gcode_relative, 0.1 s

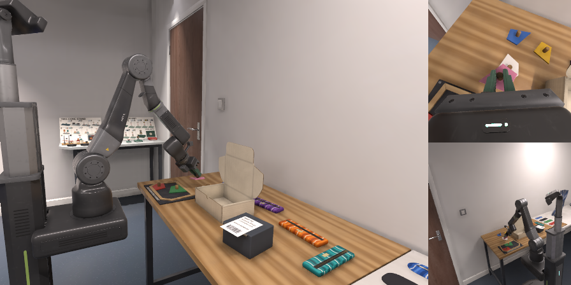R 557 88 881, 67 18 -72, 42 -89 17, 15. Base. Camera 22 -1052 1250, 48 86 -16, 88 -48 2

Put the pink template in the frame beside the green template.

G91 G1 X-18.3 Y-9.8 Z-0.3 A1.3 B0.5 C4.0 S0.0
